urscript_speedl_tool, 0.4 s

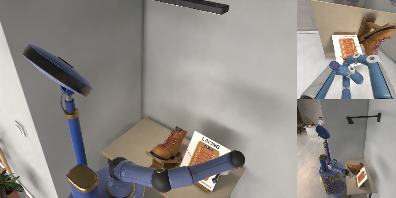R 367 1019 825, -10 87 48, -41 -48 78, 13, tips 0 27 99, 8 3 133, -8 3 133. Base. Camera 2174, 1 57 82, 100 -2 0

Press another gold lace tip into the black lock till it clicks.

speedl(in_tool([0.001, 0.012, 0.008, -0.03, -0.02, -0.02]), a=5)
rq_move(255)
set_thumb([0.000, 0.000, 0.000])
set_index([0.000, 0.000, 0.000])
set_middle([0.000, 0.000, 0.000])
set_base([0.000, 0.000, 0.000])
